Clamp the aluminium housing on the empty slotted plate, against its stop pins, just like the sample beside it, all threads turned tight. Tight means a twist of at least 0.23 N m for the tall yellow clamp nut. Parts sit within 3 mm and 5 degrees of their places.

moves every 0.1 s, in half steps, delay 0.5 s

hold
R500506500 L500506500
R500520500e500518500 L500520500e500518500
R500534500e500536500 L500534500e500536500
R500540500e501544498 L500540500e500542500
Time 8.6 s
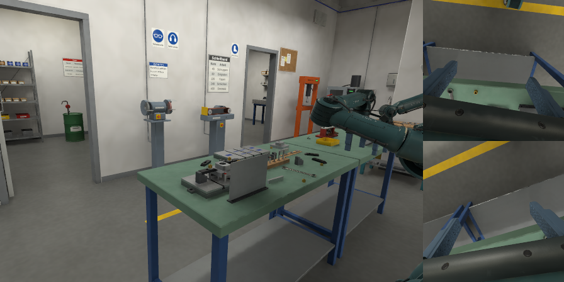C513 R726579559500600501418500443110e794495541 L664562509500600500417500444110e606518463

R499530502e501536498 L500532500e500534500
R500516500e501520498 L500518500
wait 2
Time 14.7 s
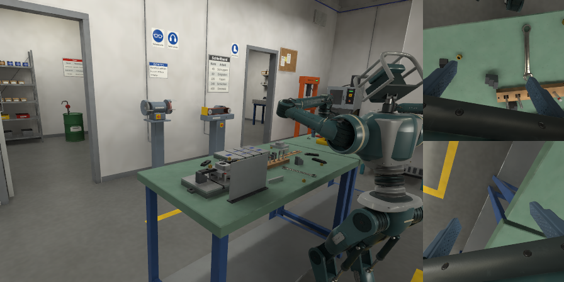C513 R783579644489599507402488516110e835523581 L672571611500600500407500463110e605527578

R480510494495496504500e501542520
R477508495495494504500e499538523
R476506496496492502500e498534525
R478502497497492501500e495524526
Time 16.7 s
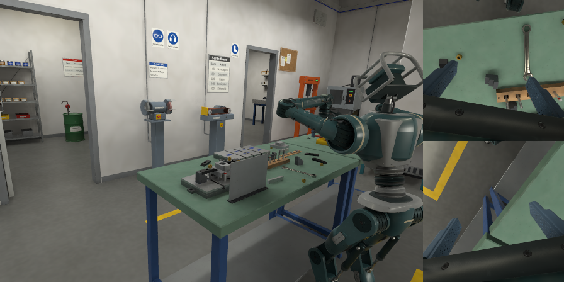C513 R769581641491599497400491500110e833547601 L672571611500600499407500463110e605527578

R502492501503500495500e496490502
R502496501502500497500e496494502
R502496501502500497500e499496502
Re500498500
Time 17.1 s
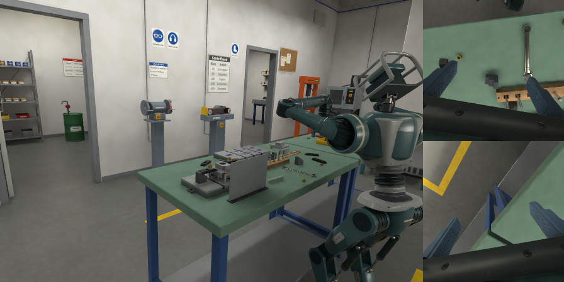C513 R769579641496600498400496498110e832546603 L672571611500600499407500463110e605527578

hold
hold
L508518510500494500460
L516540523500486500460
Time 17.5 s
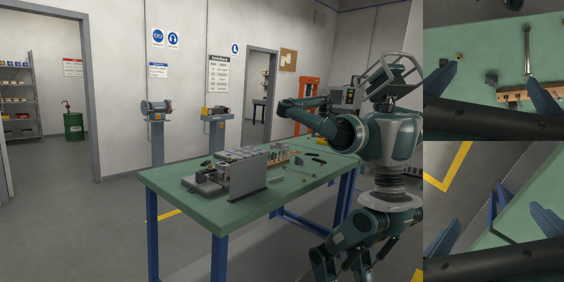C513 R769578642499600500400499497110e831543604 L672571611500600499407500463110e605527578

L525564538500478500460
L531578547500474500460
L536588550500470500460
L537592553500468500460
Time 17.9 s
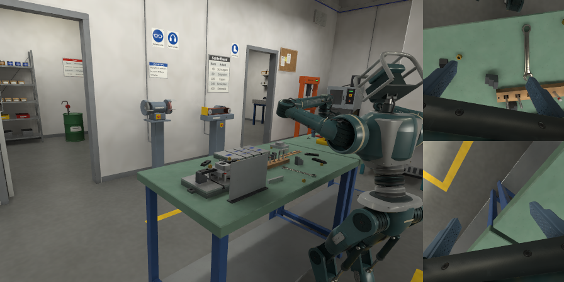C513 R769577642500600500400500498110e831543604 L672571611500600500407500463110e605527578

L537592553502468501464
L537592553503468499500
L537590553503468499500
L534586551500470500500
